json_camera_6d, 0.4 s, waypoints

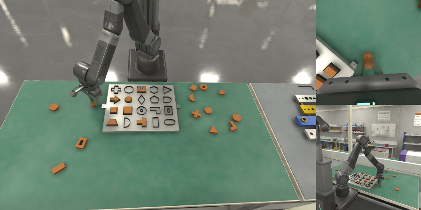R -342 -17 1007, -7 59 80, -83 -49 28, 25. Base. Camera 853, 7 -59 -80
{"arm": {"position": [-0.342, -0.017, 1.007], "rotation": [-0.558, 0.644, -0.524, -0.827, -0.485, 0.284], "gripper": 0.025}, "base": [0.000, 0.000, 0.000]}

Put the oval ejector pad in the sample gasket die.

{"arm": {"position": [-0.276, -0.024, 0.970], "rotation": [-0.674, 0.564, -0.477, -0.735, -0.576, 0.357], "gripper": 0.000}, "base": [0.000, 0.000, 0.000]}
